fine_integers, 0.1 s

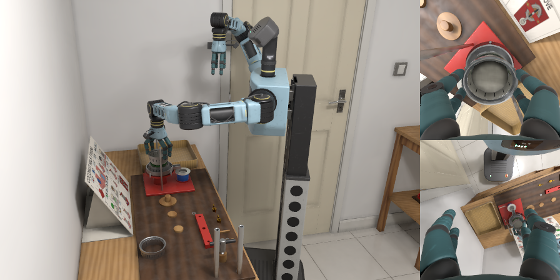R 281 -131 526, 0 0 -100, 0 100 0, 112, tips 19 -66 131, 19 66 131, -19 66 131, -19 -66 131. L 529 90 176, 0 0 -100, 91 -41 0, 82, tips 19 49 131, 19 -50 131, -19 -49 131, -19 49 131. Base. Camera 87 1698 967, 11 -91 -40, -99 -13 1
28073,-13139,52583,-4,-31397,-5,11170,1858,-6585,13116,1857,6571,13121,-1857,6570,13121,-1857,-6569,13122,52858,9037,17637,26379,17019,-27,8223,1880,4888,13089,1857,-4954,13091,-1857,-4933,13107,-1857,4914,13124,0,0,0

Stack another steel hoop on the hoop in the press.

28094,-13165,52575,-5,-31390,0,11170,1858,-6583,13116,1857,6567,13123,-1857,6567,13123,-1857,-6567,13123,52860,9027,17081,26366,17013,-25,6725,1865,3646,13123,1857,-3002,13069,-1857,-3039,13105,-1857,3034,13128,4,-3,0
